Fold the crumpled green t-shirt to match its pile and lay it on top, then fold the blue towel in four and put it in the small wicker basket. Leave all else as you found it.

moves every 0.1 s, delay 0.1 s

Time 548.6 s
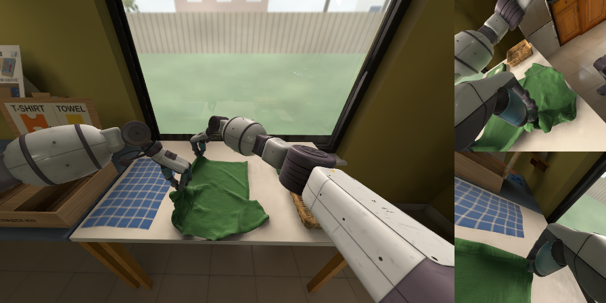C535 R461627426493600504412492546000t519550654i525567655m506560654e556566325 L455612352497600500400497498000t522453654i534439655m506441654e351553278 E500535

R517492497502500504500 L520504501500500504500
R516494497502500505500 L520503501500500504500
R515498497501500505500 L519504500500500504500
R514501497501500504500 L518506499500500504500
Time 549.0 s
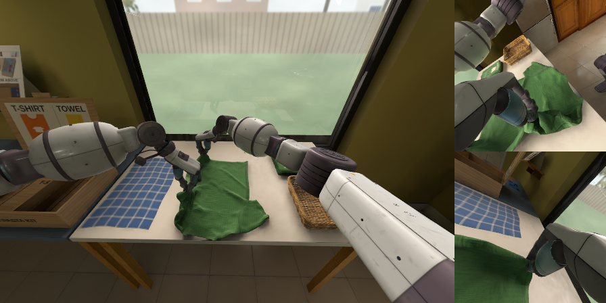C535 R467625425487599507413485546000t519550654i525567655m506560654e568569323 L464613352491600500400491498000t522453654i534439655m506441654e356552285 E500535

R513502497502500504500 L518508499500500504500
R513504498502500504500 L517509499500500503500
R512506498502500504500e517507495 L517510499500500503500e512500513
R511505498502500504500 L515511499501500503500e512499512
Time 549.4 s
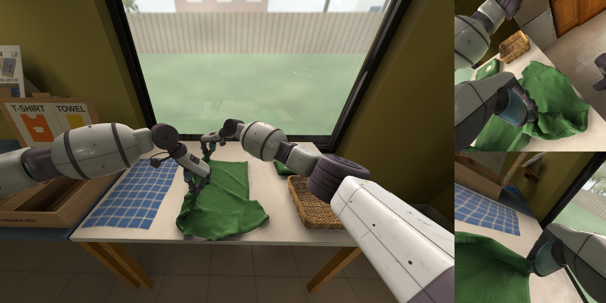C535 R473626424481598510414479546000t519550654i525566655m506560654e576572321 L471617351485599499401485498000t522453654i534439655m506441654e362553291 E500535

R510504498502500504500 L514512499501500503500
R510506498502500504500 L513512499500500503500
R509507498501500504500 L512514499500500503500
R509507499501500504500 L511515499500500503500
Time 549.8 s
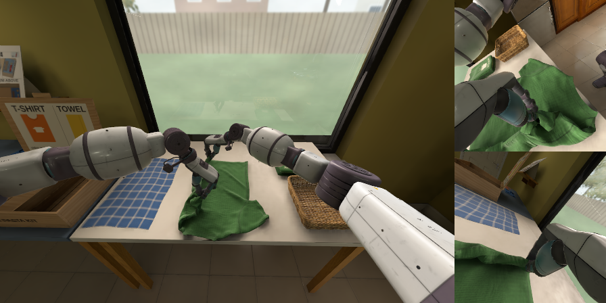C535 R476628423476596513415473545000t519550654i525566655m506560654e581576319 L476622351481598500402481498000t522453654i534439655m506441654e365554295 E500535

R507508498502500504500 L511516498500500503500
R507508499502500503500 L510515498500500503500
R505506499502500503500 L507513498
R503505499 L504510499500500501500
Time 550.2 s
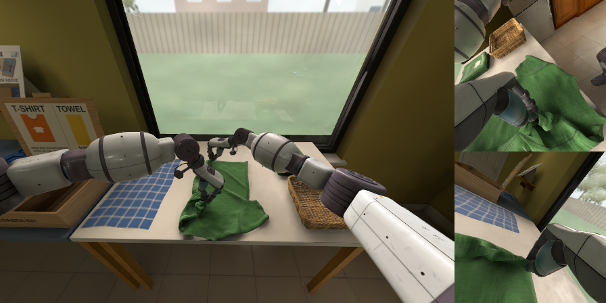C535 R479632423471594515417467544000t519550654i525566655m506560654e585582315 L480629350477597499403477498000t522453654i534439655m506441654e371557299 E500535

L502506500
hold
hold
hold
hold
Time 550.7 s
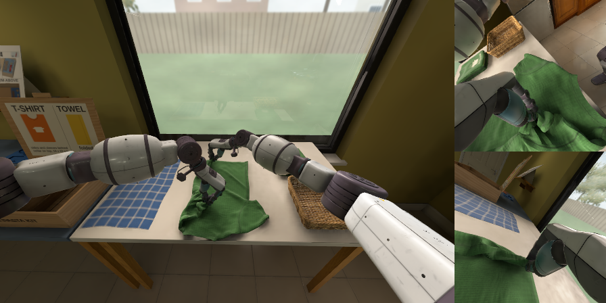C535 R480632423470594516417466544000t519550654i525566655m506560654e586582315 L481631350476597499403476498000t522453654i534439655m506441654e372558299 E500535

R501501501 L502500496
R502501503 L505501493e501497502
R503501503 L506503492
R503501503 L506502492
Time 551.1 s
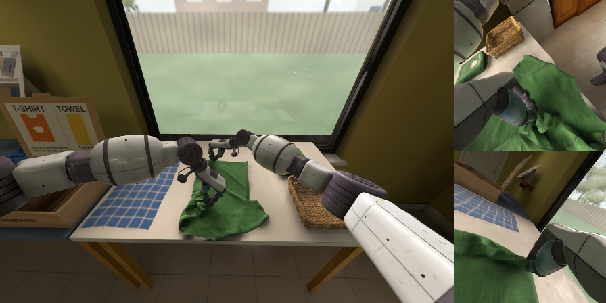C535 R480632423470594516417466544000t519550654i525566655m506560654e585582315 L482631348476597499403476498000t522453654i534439655m506441654e372557299 E500535

R503501504 L505503491
R502502503 L504503492
R502501502 L502502495
L501500499
